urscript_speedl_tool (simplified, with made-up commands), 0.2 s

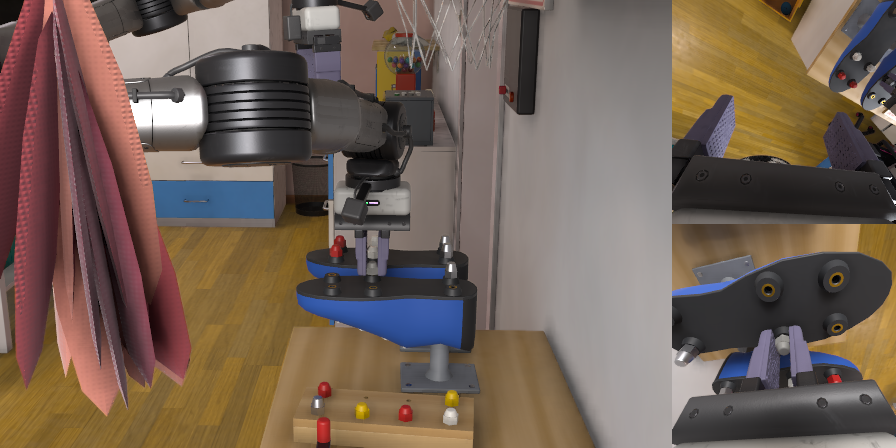R 45 349 1067, 0 100 0, -100 0 7, 14. L -27 138 1350, 5 100 -3, 27 -4 -96, 94. Camera 500, 0 27 96, 100 1 0

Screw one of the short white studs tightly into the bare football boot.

right: speedl(in_tool([0.000, 0.000, 0.000, -0.01, 0.00, 2.26]), a=5)
right: rq_move(227)
left: speedl(in_tool([0.000, 0.000, 0.000, 0.00, 0.00, 0.00]), a=5)
left: rq_move(0)
